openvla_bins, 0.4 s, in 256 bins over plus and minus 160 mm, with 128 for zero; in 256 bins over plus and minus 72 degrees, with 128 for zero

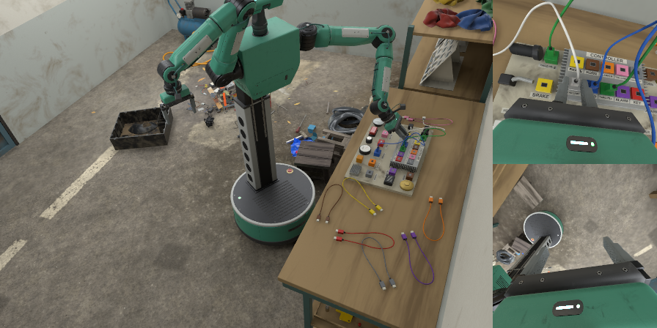R -271 -202 1670, 12 72 68, -85 43 -31, 110. L 808 -141 2045, 70 69 18, -48 64 -60, 24. Base. Camera 1471, -12 -72 -68

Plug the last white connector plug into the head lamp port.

127 127 129 128 128 128 255 126 127 128 128 128 128 55 128 128 128
